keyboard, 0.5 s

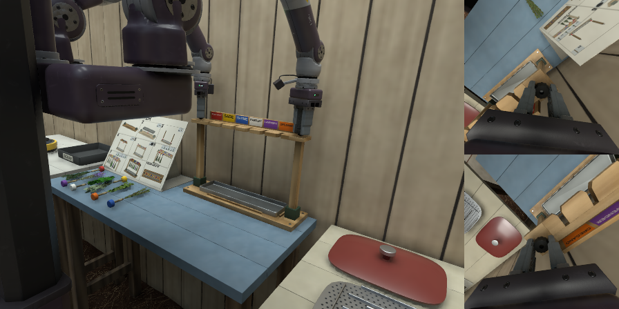R 218 148 868, 0 100 0, -41 0 91, 28. L -112 148 1113, 0 100 0, -7 0 100, 28. Base. Camera 1277, 1 26 96, 100 -5 0

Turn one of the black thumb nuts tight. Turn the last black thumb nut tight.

R> d1 e61 x10 L> e61 x8
